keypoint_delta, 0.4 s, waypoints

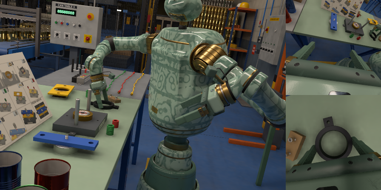R -146 452 1470, 33 94 -4, -13 0 -99, 108. L 153 255 837, -76 59 26, 23 -14 96, 110. Base. Camera 470, 3 25 97, 99 -13 0

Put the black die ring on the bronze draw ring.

R494477493503500485494501507 B500500500
